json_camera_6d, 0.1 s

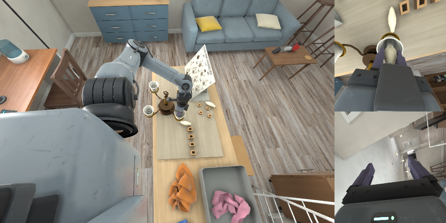R 452 483 28, 98 -11 -14, 16 20 97, 94. L 93 3 902, 0 45 89, -43 81 -40, 34. Base. Head 85 63. Camera 1801, 0 -45 -89
{"right": {"position": [0.452, 0.483, 0.028], "rotation": [0.076, 0.975, -0.210, 0.163, 0.196, 0.967], "gripper": 0.094}, "left": {"position": [0.093, 0.003, 0.902], "rotation": [0.904, 0.383, -0.190, -0.428, 0.808, -0.404], "gripper": 0.034}, "base": [0.000, 0.000, 0.000], "head": [1.483, 1.108]}

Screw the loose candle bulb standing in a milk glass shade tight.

{"right": {"position": [0.452, 0.483, 0.028], "rotation": [0.076, 0.975, -0.210, 0.162, 0.196, 0.967], "gripper": 0.094}, "left": {"position": [0.093, 0.003, 0.902], "rotation": [0.594, 0.720, -0.359, -0.804, 0.531, -0.266], "gripper": 0.030}, "base": [0.000, 0.000, 0.000], "head": [1.481, 1.108]}
